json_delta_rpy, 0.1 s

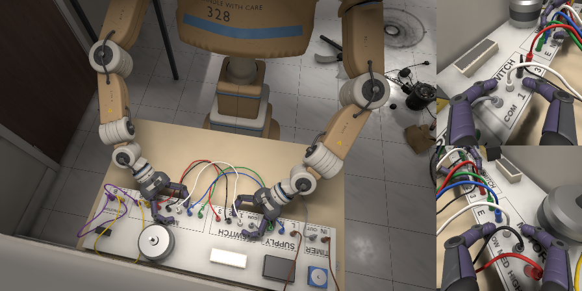R 608 -99 58, 45 67 -59, 85 -53 4, 42, tips 0 -31 137, 0 28 139. L 606 88 60, 50 -62 -60, -79 -61 -3, 42, tips 0 31 138, 0 -28 139. Base. Camera 769 91 890, -44 -12 -89, -20 98 -4

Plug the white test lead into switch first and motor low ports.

{"right": {"position": {"x": -1.2, "y": -0.4, "z": 9.0}, "rotation": {"roll": -0.1, "pitch": 0.0, "yaw": 2.5}, "grip": 0.56, "thumb": {"thumb_x": 0.0, "thumb_y": 1.4, "thumb_z": 0.5}, "index": {"index_x": 0.0, "index_y": -1.2, "index_z": 0.3}}, "left": {"position": {"x": -1.6, "y": 0.5, "z": 8.9}, "rotation": {"roll": 0.1, "pitch": 0.1, "yaw": -3.6}, "grip": 0.56, "thumb": {"thumb_x": 0.0, "thumb_y": -1.6, "thumb_z": -0.2}}}
